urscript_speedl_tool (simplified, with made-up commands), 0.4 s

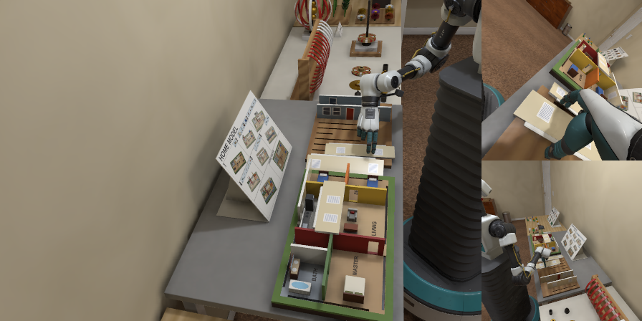R 381 1021 1312, 0 100 1, -24 1 -97, 88, tips 15 -5 124, 24 98 126, 6 98 126, -10 40 66, -21 39 59. Base. Camera 1078, -7 62 78, 99 12 0

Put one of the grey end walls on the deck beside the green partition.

speedl(in_tool([0.151, 0.021, 0.020, -0.01, -0.01, -0.01]), a=5)
rq_move(21)
set_thumb([0.000, 0.000, 0.000])
set_index([0.000, 0.000, 0.000])
set_middle([0.000, 0.000, 0.000])
set_ring([0.000, 0.000, 0.000])
set_little([0.000, 0.000, 0.000])
set_base([0.000, 0.000, 0.000])
